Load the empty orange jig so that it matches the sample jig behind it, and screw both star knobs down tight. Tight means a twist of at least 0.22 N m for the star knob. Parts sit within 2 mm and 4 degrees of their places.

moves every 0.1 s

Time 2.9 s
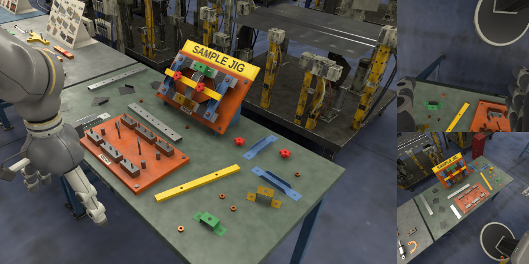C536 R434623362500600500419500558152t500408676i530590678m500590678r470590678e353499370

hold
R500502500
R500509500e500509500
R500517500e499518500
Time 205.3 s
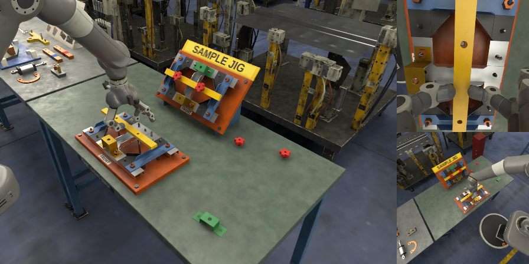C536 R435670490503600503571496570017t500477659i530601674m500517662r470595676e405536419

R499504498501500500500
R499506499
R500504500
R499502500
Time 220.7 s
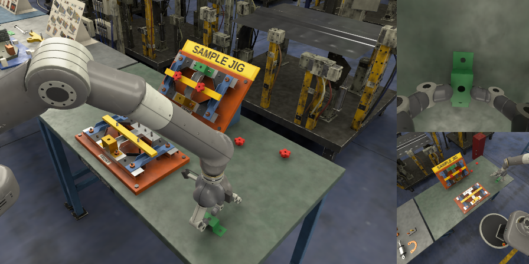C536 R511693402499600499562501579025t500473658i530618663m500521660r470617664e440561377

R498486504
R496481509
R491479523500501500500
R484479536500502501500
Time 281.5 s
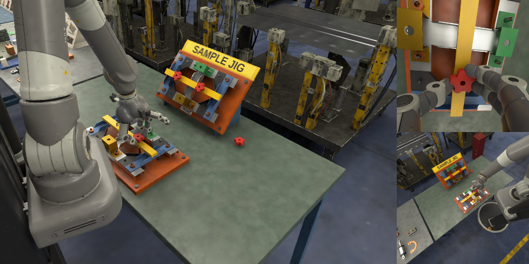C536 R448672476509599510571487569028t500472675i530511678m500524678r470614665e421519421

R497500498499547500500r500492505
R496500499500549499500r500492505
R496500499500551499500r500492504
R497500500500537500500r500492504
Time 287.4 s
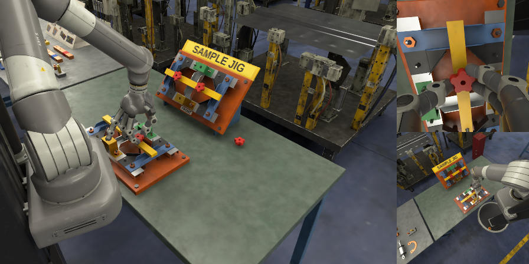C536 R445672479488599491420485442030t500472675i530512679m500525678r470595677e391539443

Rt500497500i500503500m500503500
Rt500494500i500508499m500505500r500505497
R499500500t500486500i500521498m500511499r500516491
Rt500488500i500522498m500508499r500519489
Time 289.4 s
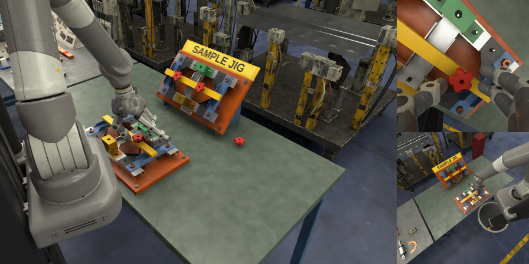C536 R446671475513599498598487487050t500462676i530536678m500536678r470622659e411522424

hold
R500500501500500500500
hold
hold
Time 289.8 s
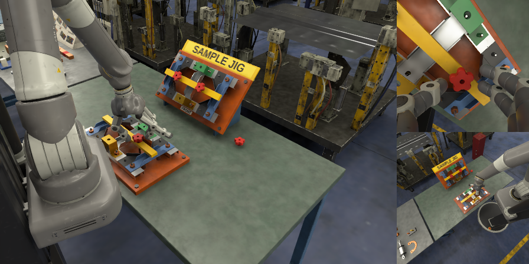C536 R447671475514599500599486500050t500462676i530536678m500536678r470622659e412521424

hold
hold
R500501499
hold
hold
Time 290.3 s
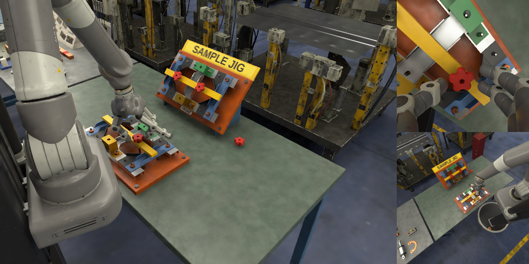C536 R447671475514599500599486499050t500462676i530536678m500536678r470622659e412522424

hold
R500501500500496499500
R500503500500492499500t500504500i500496500m500496500r500503498
Rt500505500m500495500
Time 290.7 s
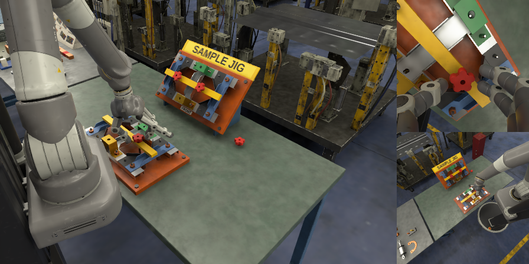C536 R446672475514599501599486506047t500464676i530534678m500534678r470623658e412522424

Rt500505500i500495500m500495500
Rt500505500i500496500m500495500
Rt500505500i500496500m500495500
Rt500505500i500496500m500495500
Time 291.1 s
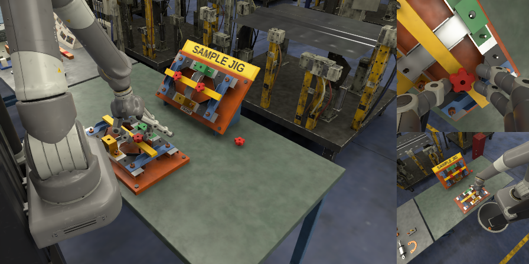C536 R447672475514599501599486506035t500470676i530529678m500528678r470625657e412522424

Rt500505500i500496500m500495500
Rt500501500i500496500m500495500
Ri500496500m500495500
Rt500499500i500496500m500501500
Ri500496501m500501500
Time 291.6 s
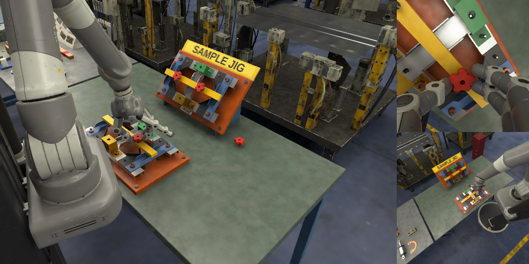C536 R447672475514599501599486506031t500470676i530523678m500525678r470625657e412522424

Ri500496501
Ri500495500
Ri500494500
Ri500494500
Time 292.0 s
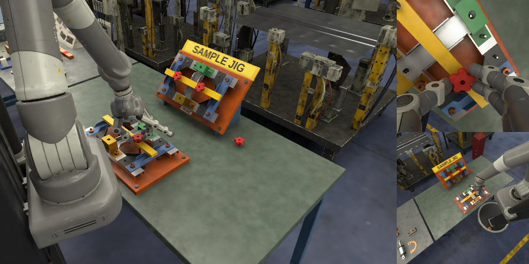C536 R447672475514599501599486506032t500470676i530517679m500525678r470625657e412522424

Ri500494500
Ri500493500
Ri500493499
Ri500493499
Rt500510497i500492496m500492498r500497503
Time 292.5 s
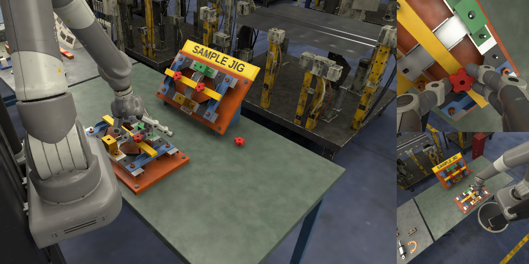C536 R447672475514599501599486506032t500470676i530512679m500525678r470625657e412522424

Rt500519493i500486493m500486495r500493506
R499500500500503500500t500522492i500484492m500484495r500493506
R498500500500522500500t500516495i500486494m500488496r500492506
R497499501501539500500r500492506
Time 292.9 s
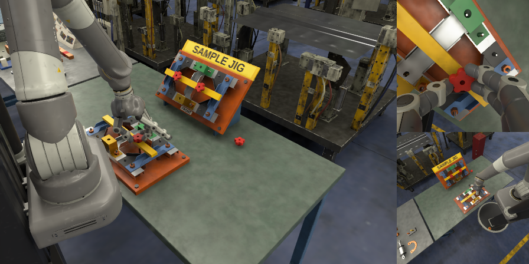C536 R446672475514599499599486493027t500473675i530511678m500523678r470617663e410522426

R497499501501530500500t500518493i500486493m500486495r500492506
R499499501500512500500t500520492i500484492m500483494r500492505
Rt500522491i500482491m500481493r500492505
Rr500492505
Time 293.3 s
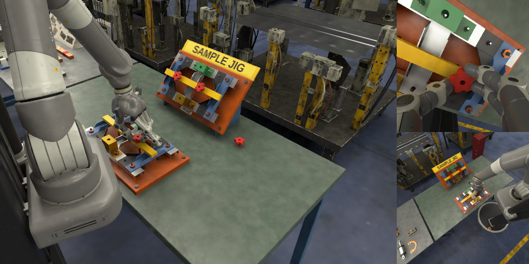C536 R446672475514599495593486467027t500473675i530511678m500524678r470607670e407524428

Rt500517494i500487494m500486495r500495503
Rt500506498i500495498m500495498r500501499
Rt500499500i500501500m500501500r500505497
Rt500498500i500502500m500502500
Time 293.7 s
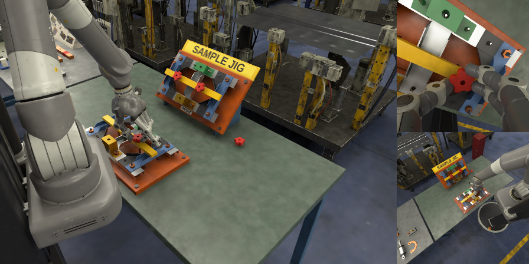C536 R446672475514599495593486468030t500472675i530512678m500525678r470605671e407524427

Rt500497500i500503500m500503500
Rt500496500i500504500m500503500
R500500499t500487500i500516499m500511500r500508494
Rt500485500i500528499m500508500r500512491
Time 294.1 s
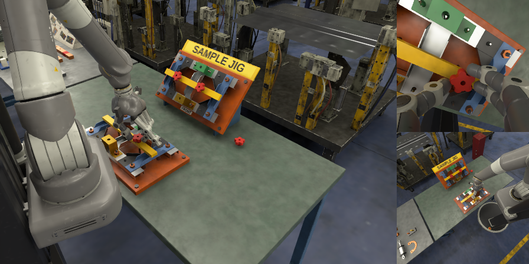C536 R446672475514599495593486467041t500466675i530517678m500530678r470609669e407524427

Rt500492500i500525498r500513490
Rt500501500i500511500r500509493
R500498500i500500501r500506495
R500489500t500504500i500496501
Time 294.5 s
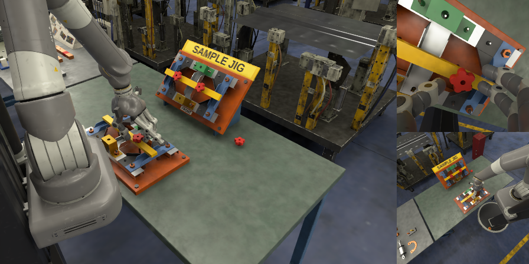C536 R446671475514599495593486467052t500460676i530539678m500535678r470623659e407524427

R501480500
R507478499500498500500r500501499
R515482500500494500500
R529489503500489501500
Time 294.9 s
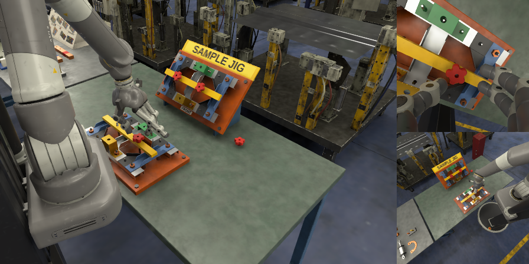C536 R449663475514599497594486471050t500462676i530536678m500535678r470624657e410520420

R541495504500484501500
R549500505500482501500
R551504505500481500500
R551506507500481500500
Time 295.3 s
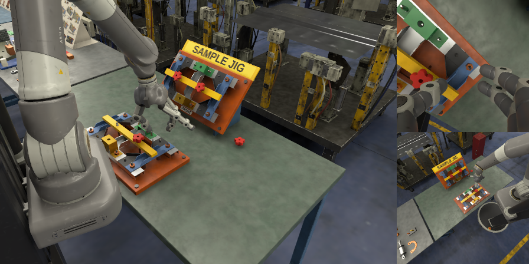C536 R469663478513599500599487496050t500462676i530536678m500535678r470624657e420521424

R551507507500481500500
R552509506500481500500
R554510506501481500500
R556511506501481500500
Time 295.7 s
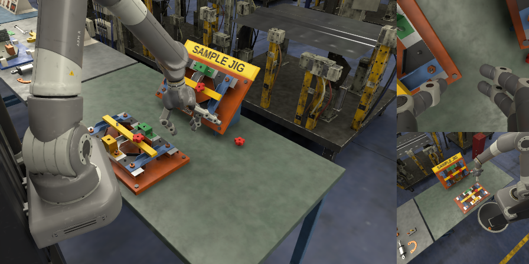C536 R492667482512599503596488525050t500462676i530536678m500535678r470624657e435526433

R557512505500480500500e541517514
R558513504500480500500e543519512
R558514506501480501500e546522508
R557515510501478500500e547525506
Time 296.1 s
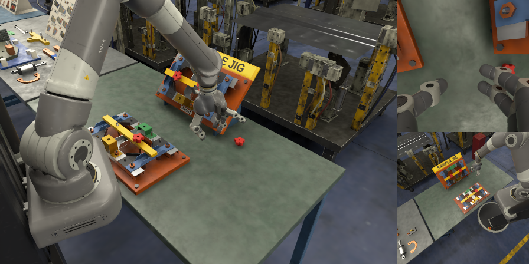C536 R517672485509599505584490553050t500462676i530536678m500535678r470624657e454535439

R555516516501476500500
R551517522500475500500
R546519525500475500500
R536519524501478500500
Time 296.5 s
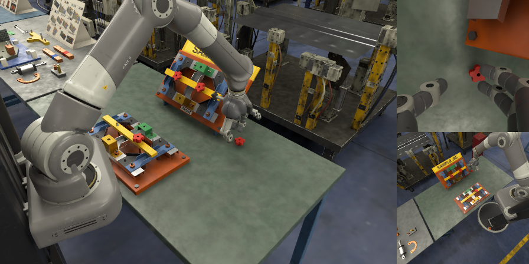C536 R539680494505600507559491580050t500462676i530536678m500535678r470624657e474550442

R523518517501485499500
R511515511501492499500
R503507506
hold
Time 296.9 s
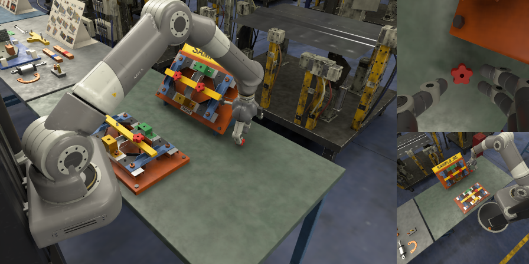C536 R546686499504600508546491588050t500462676i530536678m500535678r470624657e481558444

R499499500
R499500500
hold
hold
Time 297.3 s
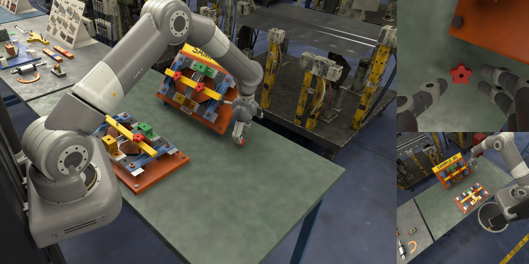C536 R546686499504600509546490588050t500462676i530536678m500535678r470624657e481558444

R500505500
R499511501500500499500
R499514501
R499512500
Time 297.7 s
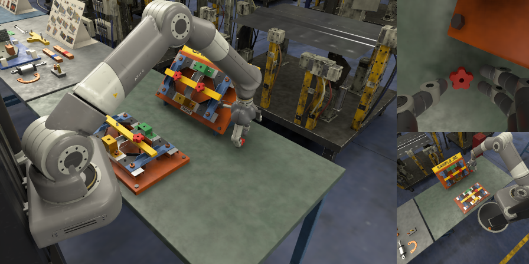C536 R545691499505600509546490588050t500462676i530536678m500535678r470624657e481560445

R501508500
R501505500t500502500i500498500m500497500
Rt500504500i500495500m500495500
Rt500504500m500495500
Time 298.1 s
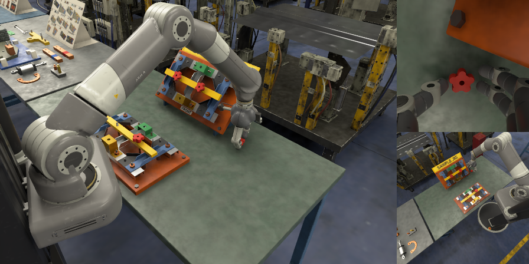C536 R546693499505599509546490588045t500464676i530533678m500532678r470624657e482562446

Rt500504500i500495500m500495500
Rt500504500i500495500m500495500
Rt500504500i500496500m500495500
Rt500504500i500496500m500495500
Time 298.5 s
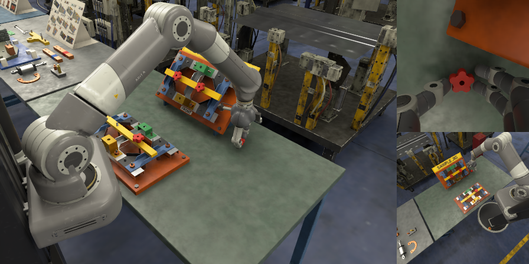C536 R546693499505599509546490588035t500469676i530527678m500526678r470624657e482562446

Rt500504500i500496500m500495500
Rt500504500i500496500m500495500
Rt500501500i500496500m500499500
Rt500499500i500496500
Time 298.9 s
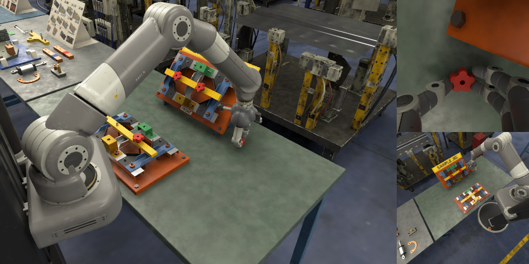C536 R546693499505599509546490588030t500471676i530523678m500524678r470624657e482562446

Ri500496500
Ri500496500
Ri500496500
Ri500496500
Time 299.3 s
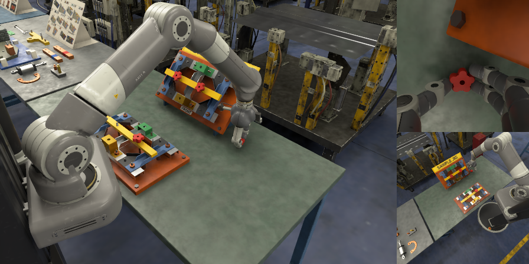C536 R546693499505599509546490588031t500470676i530518678m500524678r470624657e482562446

R500497500i500496500
R500493499i500496500
R499487496i500495500
R498482492i500495500
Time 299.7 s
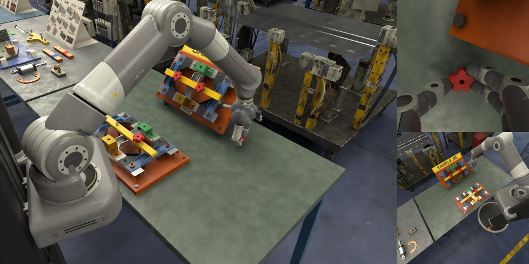C536 R545689498505599509546490588031t500469676i530513678m500524678r470624657e481559445

R494477480500499500500i500495500
R488474467500497500500t500503499i500498499m500497499
R480474460500495501500t500513496i500492496m500490497r500495504
R473477460500493501500t500521493i500486493m500484495r500493506
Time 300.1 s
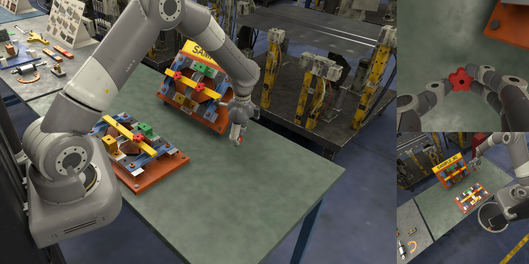C536 R539678484505599510541489591027t500471675i530511678m500522678r470622659e477546435

R465481469499489501500t500524492i500483492m500483494r500492506
R459484480499486501500i500483492m500482494r500492506
R452486492499483500500t500522492i500482492m500482493r500492506e474476487
R446487502499480500500m500481493r500492505e472479490
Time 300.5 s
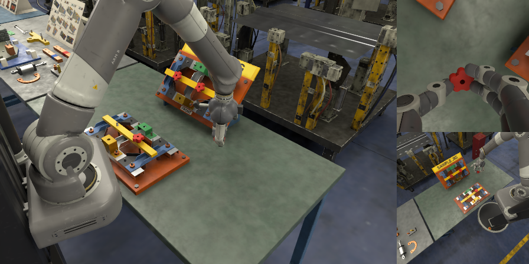C536 R520671476503599511519489598025t500473675i530511678m500522678r470612667e467533425

R441489510499479501500r500492505e473482492
R442491513499479501500r500492505
R443492516499478501500r500492505
R443493519499478501500r500492504
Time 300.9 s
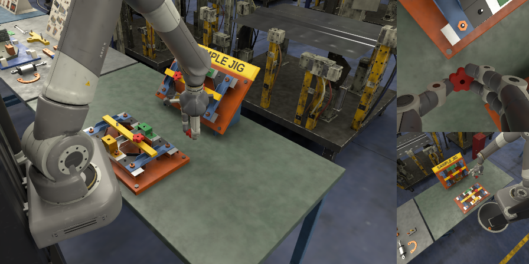C536 R495667482500599510487490599025t500473675i530511678m500521678r470602673e456526421

R443495519499478501500r500491504
R442496518500478501500
R443497518500478501500
R443497518500478501500
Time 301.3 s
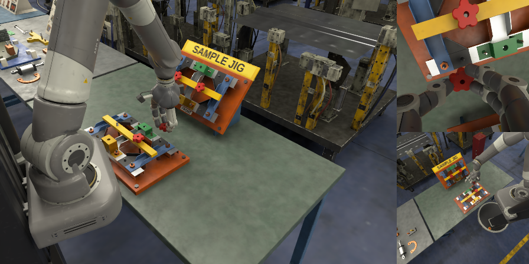C536 R469665489496600509454490588025t500473675i530511678m500521678r470595676e449523422

R443497519500478501500
R443497519500478500500
R444497519500478500500
R444497519500479501500
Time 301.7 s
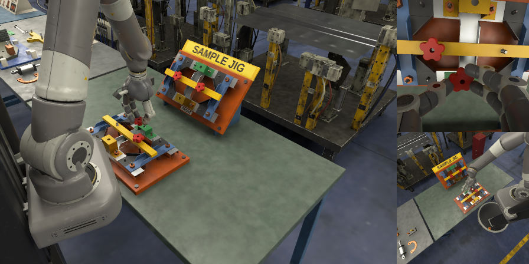C536 R444664497494600507427491568025t500473675i530511678m500521678r470595676e442523425

R446499519500480501500
R451500518500481501500t500520492i500483492m500482493r500499501
R463504513500485501500t500518494i500485493m500484494
R476507508500491500500
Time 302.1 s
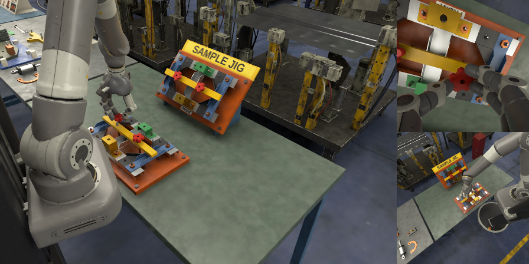C536 R425665503492600504413491548025t500473675i530511678m500521678r470594676e439525431

R488506503500496500500
Rt500515495i500488495m500487495
R500499500501500501500
hold
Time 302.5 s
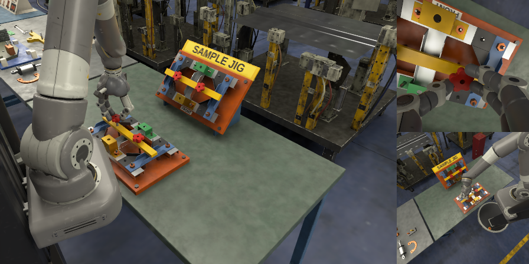C536 R423666504491600504412490546025t500473675i530511678m500521678r470594677e438526433

R501500500
R501500500501500501500
R501500500502500502500
R501500499503500503500
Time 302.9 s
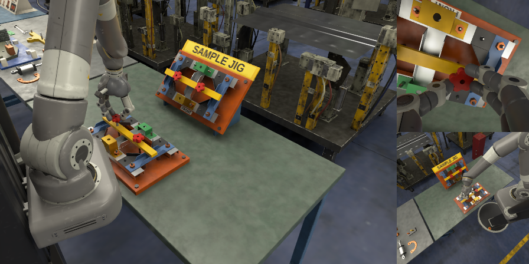C536 R423666504489599506412488546025t500473675i530511678m500521678r470594677e439526432

R501499499503500503500
R501499499503500502500
R501500500503500502500
R500502500502500503500
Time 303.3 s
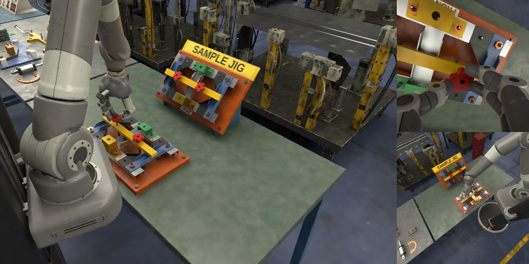C536 R423666504486598511412482545025t500473675i530511678m500521678r470594677e441525430

R500504499502500503500e503501500
R501507499
R500509500
R500508500t500516495i500487494m500486495r500501500
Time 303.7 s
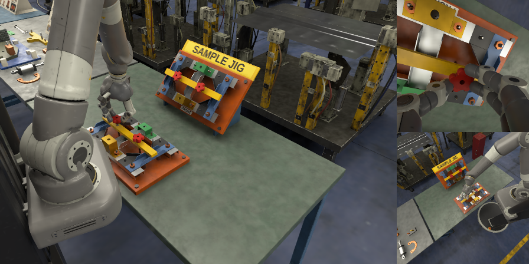C536 R423668504484598512413480545026t500472675i530511677m500521677r470594677e442526431

Rt500518494i500485494m500484495
Rt500521492i500484493m500482494
Rt500522492
Ri500484493
R499503499
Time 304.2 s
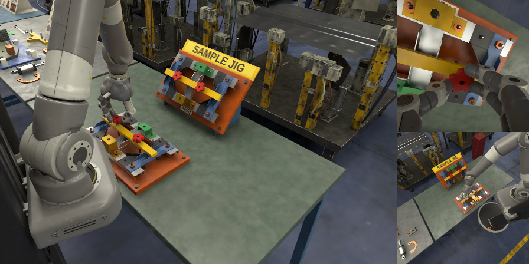C536 R424668504483598512413480545025t500472675i530511677m500521677r470595677e443526431

R499498499
R499494500
R499490500t500521492i500484493r500499500
R500492500t500515495i500488496m500487496
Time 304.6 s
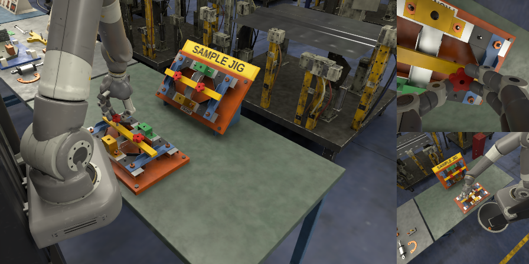C536 R423666504484598512413480545025t500472675i530511677m500521677r470595677e442525429

R500497500
Ri500488495
hold
hold
